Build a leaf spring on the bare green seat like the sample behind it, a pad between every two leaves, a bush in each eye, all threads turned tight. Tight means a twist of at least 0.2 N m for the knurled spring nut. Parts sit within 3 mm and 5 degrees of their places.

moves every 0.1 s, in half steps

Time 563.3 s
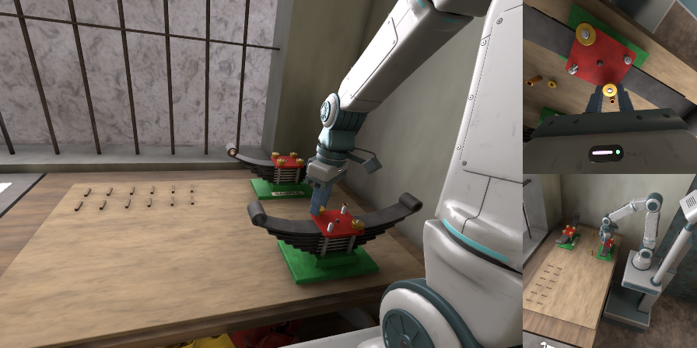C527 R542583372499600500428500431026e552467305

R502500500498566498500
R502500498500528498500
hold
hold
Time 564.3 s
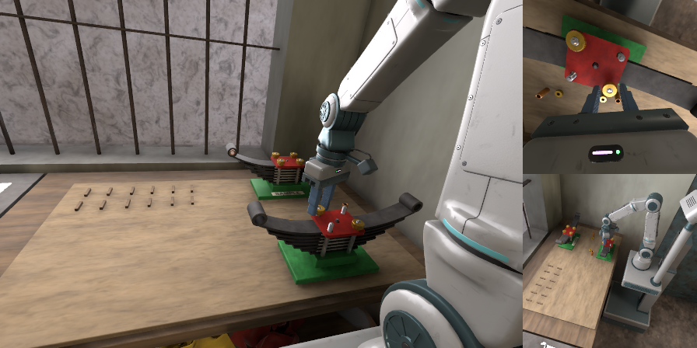C527 R542583372500600500428500431036e551467305

R502498498500382500500
R502498500500382500500
R500500500500382500500
R500500500500382500500
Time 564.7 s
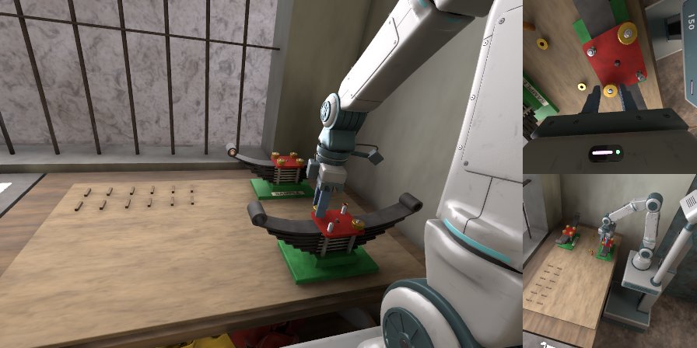C527 R542583372500600500503500400035e552467305

R500500500500380500500
R500500500500380500500
R500500500500382500500
R500500500500382500500
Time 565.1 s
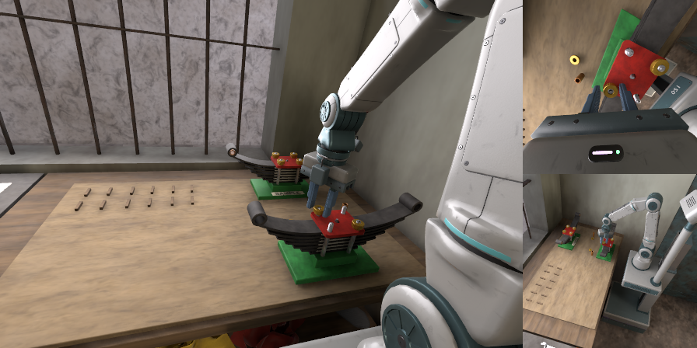C527 R543583372500600500576500435035e552467305

R500498498500380500500
R502500498500380500500
R502500498500382500500
R500500500500382500500
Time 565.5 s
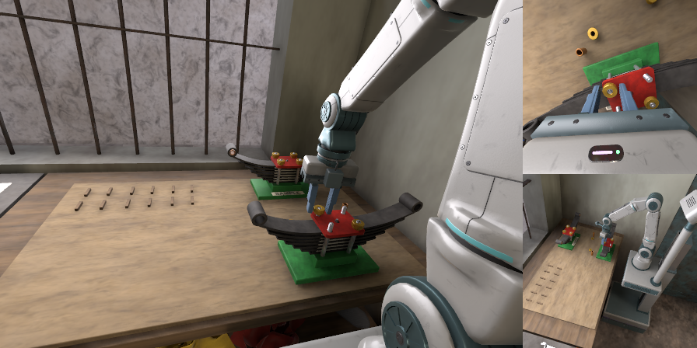C527 R543583372500600500599500513035e553467305

R500498500500380500500
R500500500500380500500
R502500500500382500500
R500500500500382500500
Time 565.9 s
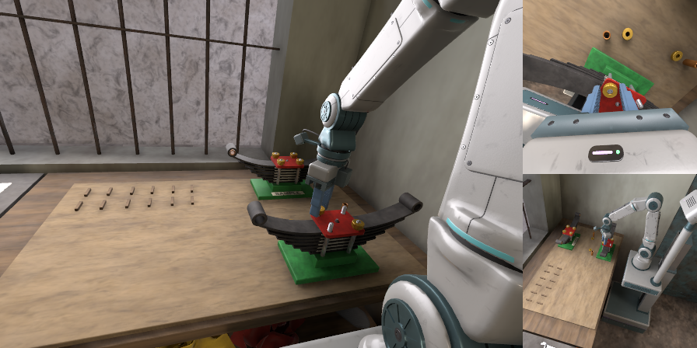C527 R543583372500600500557500582035e553467305

R500500500500382500500
R500500498500380500500
R502500498500380500500
R500498500500380500500
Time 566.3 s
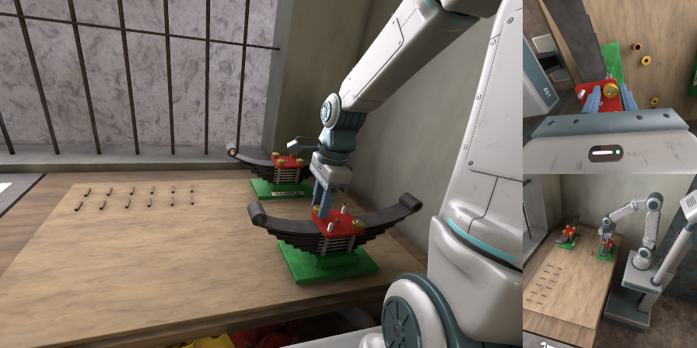C527 R543583371500600500476500597035e554467305

R500498500500382500500
R500500500500390500500
R500500498500428500500
R500500500500472500487
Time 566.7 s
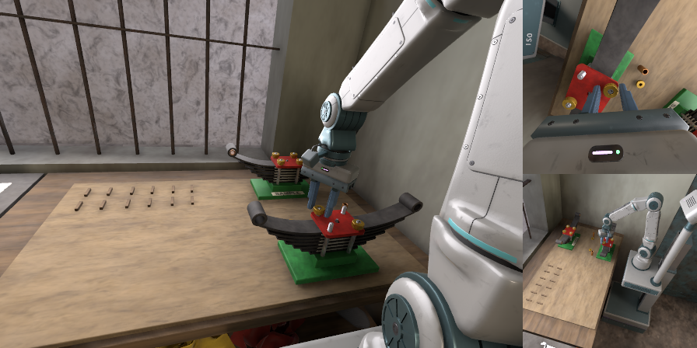C527 R543582371500600500424500565035e554467305

R500500500
R500500500500508500500
R502500498500548500500
R502500498500590500500
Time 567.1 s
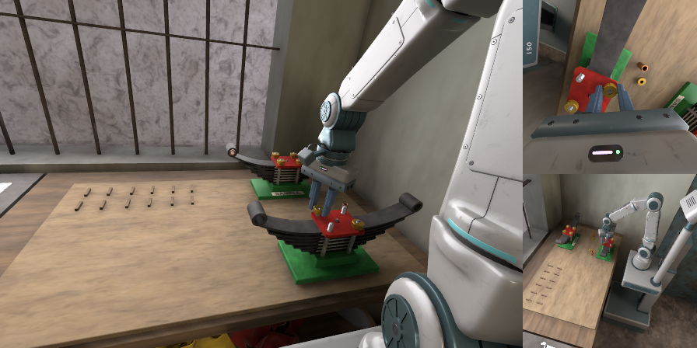C527 R543582372500600500438500579026e554467305

R502500498500616500494
R502500498500620500500
R502500498500622500500
R502500498500622500500
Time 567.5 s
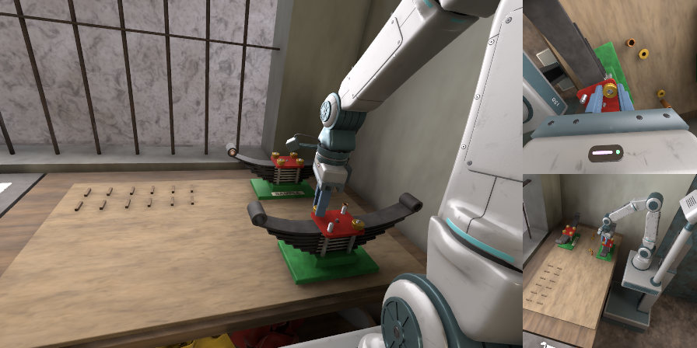C527 R543582372500600500516500599026e554467305

R502500498500622500500
R502500498500620500500
R502500496500620500500
R502500496500622500500
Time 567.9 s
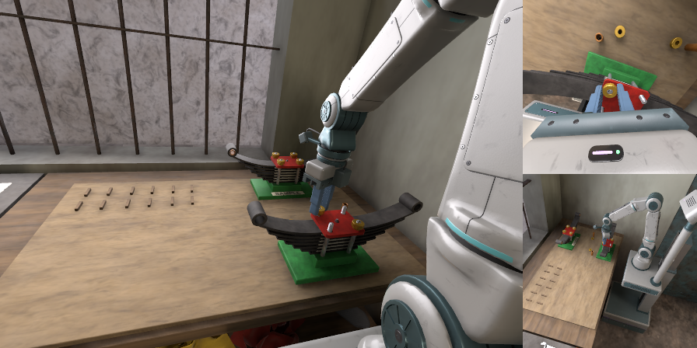C527 R543583372500600500584500554026e553467305

R502500496498622500500
R502500496498620500500
R500500496498620500500
R500500496500622500500
